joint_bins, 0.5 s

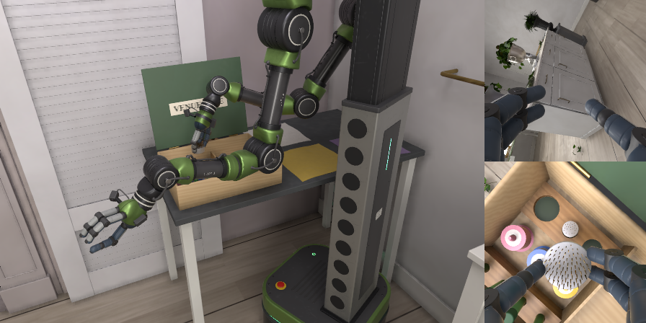R joints -53 26 86 28 -78 115, 432 298 130, 26 13 -96, 41 -91 -1, 43, tips 0 -29 145, 12 31 147, -12 30 146. L joints 79 7 98 6 -66 19, 193 843 145, 2 98 -22, 30 -21 -93, 44, tips 0 31 146, 12 -30 147, -12 -30 146. Torso joints 629. Base. Camera -565 1084 715, 62 -63 -46, -73 -68 -4

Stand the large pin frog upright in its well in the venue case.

132 174 22 145 174 94 57 128 128 128 128 128 128 128 128 128 128 128 129 128 128 128 90 128 128 128 128 128 128 128 128 128 128 128 128 128
